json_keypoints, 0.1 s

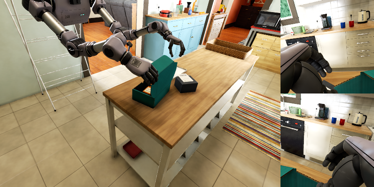R 778 -172 238, 29 45 -84, 96 -16 24, 34, tips 15 22 124, 23 71 125, 5 72 125, -13 72 122, -33 73 110. L 773 189 242, 32 -44 -84, -95 -17 -27, 35, tips 15 -22 124, 23 -72 126, 5 -72 126, -13 -71 121, -33 -72 109. Base. Camera 1046 -744 592, -40 71 -58, 85 52 5
{"right": {"points": [743.2, -226.1, 339.2, 752.6, -167.1, 231.7, 804.2, -176.0, 244.9], "thumb": [15.3, 22.5, 124.1], "index": [22.7, 71.4, 125.3], "middle": [5.0, 71.7, 125.3], "ring": [-13.0, 71.7, 121.5], "little": [-33.4, 72.6, 109.7]}, "left": {"points": [734.6, 241.6, 342.8, 746.8, 184.2, 234.6, 799.2, 193.4, 249.7], "thumb": [14.7, -21.8, 124.4], "index": [22.7, -72.0, 125.5], "middle": [5.0, -72.0, 125.6], "ring": [-13.0, -71.5, 121.1], "little": [-33.3, -72.2, 109.3]}, "base": [0.0, 0.0, 0.000]}

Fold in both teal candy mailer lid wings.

{"right": {"points": [745.9, -222.5, 342.5, 756.0, -164.2, 234.6, 807.6, -170.9, 249.4], "thumb": [15.4, 22.9, 123.9], "index": [23.0, 71.8, 125.4], "middle": [5.0, 71.6, 124.8], "ring": [-12.6, 71.8, 121.5], "little": [-33.8, 72.6, 109.7]}, "left": {"points": [734.4, 241.6, 342.6, 746.6, 184.1, 234.3, 799.0, 193.3, 249.5], "thumb": [14.7, -21.6, 124.4], "index": [22.8, -71.3, 125.5], "ring": [-12.9, -71.4, 120.7], "little": [-33.3, -72.1, 109.2]}, "base": [0.1, 0.0, 0.000]}
